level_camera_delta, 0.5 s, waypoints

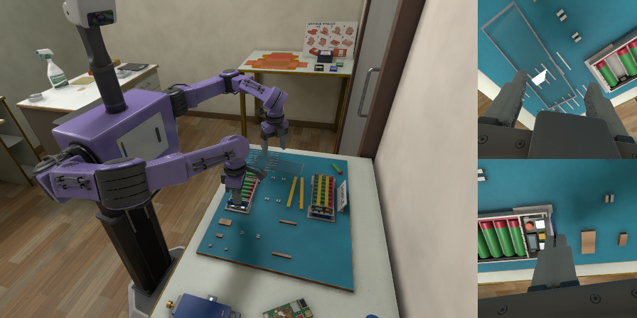R -36 635 634, 0 100 0, -20 0 -98, 1. L 112 592 871, 1 100 0, -91 1 -42, 73. Base. Camera 723, -3 59 81, 100 5 0

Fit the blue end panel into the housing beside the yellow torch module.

R497517517500511499499 L500500499 B500500500
